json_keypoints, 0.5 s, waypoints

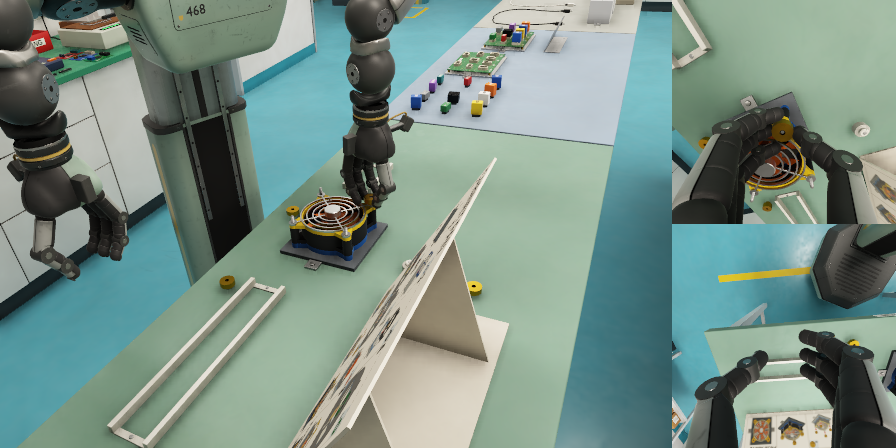R 366 -386 162, -1 0 -100, -41 91 0, 36, tips 0 -28 145, 23 25 146, 0 26 146, -23 26 147. L 408 84 79, -5 -1 -100, 100 -7 -5, 19, tips 0 18 145, 23 -10 145, 0 -19 148, -23 -10 145. Base. Camera 1059 -462 573, -68 49 -54, 62 78 -8
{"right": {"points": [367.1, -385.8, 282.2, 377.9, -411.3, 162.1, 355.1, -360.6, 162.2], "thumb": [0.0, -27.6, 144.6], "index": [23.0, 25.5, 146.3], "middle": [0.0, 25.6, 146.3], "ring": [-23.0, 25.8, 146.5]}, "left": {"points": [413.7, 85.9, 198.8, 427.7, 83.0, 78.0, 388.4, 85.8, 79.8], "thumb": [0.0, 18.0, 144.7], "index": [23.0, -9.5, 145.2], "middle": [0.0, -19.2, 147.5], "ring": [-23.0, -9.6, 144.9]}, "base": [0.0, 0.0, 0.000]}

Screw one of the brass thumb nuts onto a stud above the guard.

{"right": {"points": [367.2, -385.7, 282.2, 377.9, -411.1, 162.2, 355.1, -360.5, 162.2], "thumb": [0.0, -28.1, 144.9], "index": [23.0, 25.0, 146.5], "middle": [0.0, 25.9, 146.3], "ring": [-23.0, 25.7, 146.2]}, "left": {"points": [408.5, 82.1, 198.4, 410.9, 73.4, 78.1, 402.2, 96.4, 78.8], "thumb": [0.0, 14.0, 143.7], "index": [23.0, -11.6, 146.2], "middle": [0.0, -10.1, 145.4], "ring": [-23.0, -11.6, 145.9]}, "base": [0.0, 0.1, 0.000]}
